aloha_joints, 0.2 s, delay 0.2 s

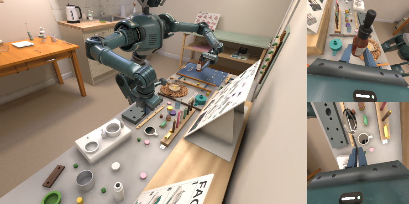R joints 104 74 -109 71 -70 95 90, 420 -508 159, -14 27 -95, 99 -5 -16, 7. L joints 87 48 -101 95 -29 55 93, 439 69 177, -22 -85 -47, -97 25 -2, 35. Torso joints 365. Base. Camera 742 -951 605, -44 68 -59, 82 57 4
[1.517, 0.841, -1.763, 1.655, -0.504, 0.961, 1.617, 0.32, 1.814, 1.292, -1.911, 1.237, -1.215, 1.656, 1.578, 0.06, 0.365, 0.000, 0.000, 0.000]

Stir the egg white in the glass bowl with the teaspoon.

[1.519, 0.842, -1.762, 1.656, -0.504, 0.960, 1.619, 0.00, 1.789, 1.319, -1.894, 1.396, -1.036, 1.670, 0.985, 0.00, 0.365, 0.000, 0.000, 0.000]
